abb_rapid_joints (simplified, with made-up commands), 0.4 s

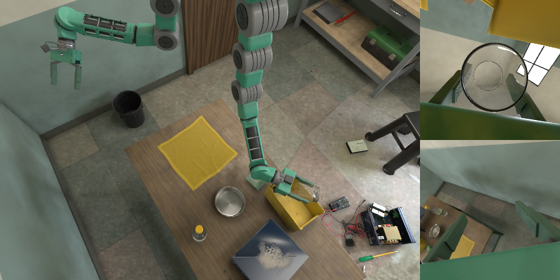R joints 63 -52 44 112 85 -111 155, 296 -421 1227, 73 21 -64, 15 -98 -15, 104. L joints 48 2 -10 52 -108 -67 -15, 174 668 959, 0 100 -5, -100 0 -3, 75. Torso joints 610. Base. Camera 673 385 2095, -42 -18 -89, -44 90 3
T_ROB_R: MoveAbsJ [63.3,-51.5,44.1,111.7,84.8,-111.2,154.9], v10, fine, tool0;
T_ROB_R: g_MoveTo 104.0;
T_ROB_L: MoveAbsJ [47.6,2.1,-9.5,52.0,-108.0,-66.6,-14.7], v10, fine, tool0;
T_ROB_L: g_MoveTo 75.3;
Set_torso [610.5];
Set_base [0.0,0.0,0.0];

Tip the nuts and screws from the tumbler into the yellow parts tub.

T_ROB_L: MoveAbsJ [48.1,-2.8,-5.9,61.0,-93.6,-56.2,-24.4], v100, fine, tool0;
T_ROB_L: g_MoveTo 62.9;
